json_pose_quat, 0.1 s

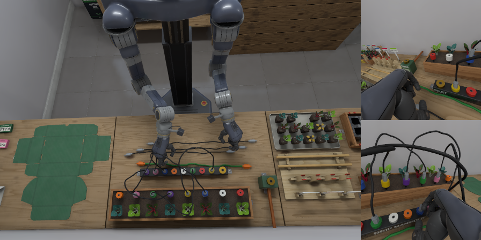R 547 -50 104, 31 31 -90, 79 -62 6, 14, tips 17 27 106, 17 67 108, 6 44 74, -10 40 66, -21 39 60. L 492 220 115, 35 -23 -91, -73 -68 -11, 13, tips 17 -27 107, 17 -67 108, 6 -43 74, -10 -40 66, -21 -39 59. Base. Camera 759 51 1143, -37 -4 -93, 2 100 -5
{"right": {"position": [0.547, -0.050, 0.104], "rotation": [0.069, -0.873, -0.433, -0.214], "gripper": 0.014, "thumb": [0.017, 0.027, 0.106], "index": [0.017, 0.067, 0.108], "middle": [0.006, 0.044, 0.074], "ring": [-0.010, 0.040, 0.066], "little": [-0.021, 0.039, 0.060]}, "left": {"position": [0.492, 0.220, 0.115], "rotation": [0.033, 0.891, -0.400, 0.210], "gripper": 0.013, "thumb": [0.017, -0.027, 0.107], "index": [0.017, -0.067, 0.108], "middle": [0.006, -0.043, 0.074], "ring": [-0.010, -0.040, 0.066], "little": [-0.021, -0.039, 0.059]}, "base": [0.000, 0.000, 0.000]}

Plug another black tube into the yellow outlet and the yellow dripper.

{"right": {"rotation": [0.071, -0.873, -0.433, -0.214]}, "left": {"position": [0.492, 0.220, 0.116], "index": [0.017, -0.066, 0.108], "middle": [0.006, -0.044, 0.073]}, "base": [0.000, 0.000, -0.001]}
